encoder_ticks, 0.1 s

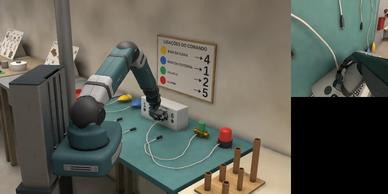R joints -73 58 80 7 -86, 290 658 45, 70 24 -67, -65 61 -46, 2, tips 18 35 106, 19 58 109, 7 45 63. Torso joints 653. Base. Camera 363 -1033 757, -10 94 -32, 99 10 0
1213,2709,2955,2123,1070,2,18,35,106,19,58,109,7,45,63,653,0,0,2048

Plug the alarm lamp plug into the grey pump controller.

1212,2707,2958,2123,1070,0,19,49,98,22,41,97,7,45,63,653,0,0,2048
